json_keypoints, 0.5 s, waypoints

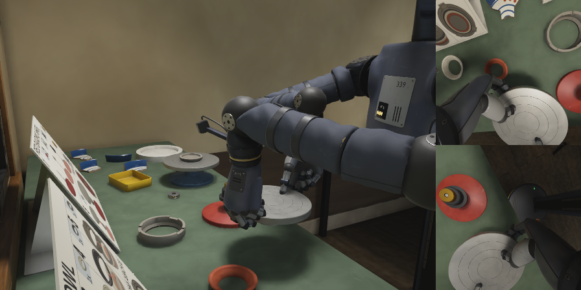R 389 36 118, 53 49 -69, -51 -47 -72, 16, tips 14 30 123, 24 64 125, 6 58 124, -10 42 56, -22 41 51. L 486 127 119, -53 -49 -69, -51 -47 72, 15, tips 14 -31 123, 24 -64 125, 5 -57 124, -10 -41 56, -22 -40 52. Base. Camera 644 800 434, -12 -96 -24, -99 12 0
{"right": {"points": [324.8, -22.0, 201.4, 397.7, 44.6, 130.9, 379.5, 27.9, 105.4], "thumb": [14.4, 30.4, 123.3], "index": [24.3, 63.9, 125.0], "middle": [6.4, 58.0, 124.4], "ring": [-9.5, 41.6, 56.4], "little": [-21.7, 41.3, 51.4]}, "left": {"points": [548.9, 185.7, 202.0, 476.9, 118.2, 131.5, 494.9, 134.9, 106.0], "thumb": [14.3, -30.5, 123.2], "index": [24.0, -64.5, 124.9], "middle": [5.2, -57.3, 124.2], "ring": [-10.3, -41.5, 56.5], "little": [-21.5, -40.5, 51.9]}, "base": [0.0, 0.0, 0.000]}

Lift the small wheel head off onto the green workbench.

{"right": {"points": [291.7, 40.0, 172.3, 352.4, 109.4, 94.7, 342.6, 98.2, 79.9], "thumb": [17.9, 53.5, 115.0], "index": [21.7, 48.1, 120.1], "middle": [5.1, 46.9, 119.0], "ring": [-10.1, 42.1, 55.9], "little": [-21.3, 41.0, 52.0]}, "left": {"points": [490.0, 266.9, 172.4, 429.5, 197.8, 94.4, 439.3, 209.0, 79.7], "thumb": [17.3, -53.5, 115.0], "index": [22.0, -50.3, 120.4], "middle": [5.2, -46.1, 118.5], "ring": [-10.4, -42.6, 55.8], "little": [-21.5, -41.3, 51.0]}}
